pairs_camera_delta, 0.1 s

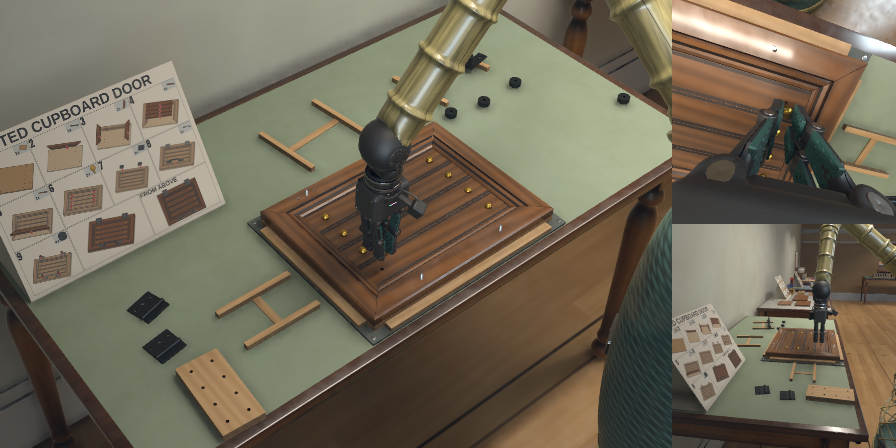R 78 34 1779, -1 71 70, -79 43 -44, 13. Base. Camera 1361, 1 -71 -70

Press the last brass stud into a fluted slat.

position x=+1 y=+4 z=+4 rotation rx=+0.1 ry=+0.0 rz=+0.0 grip=-7 | base forward=+0 left=+0 turn_left=+0.0
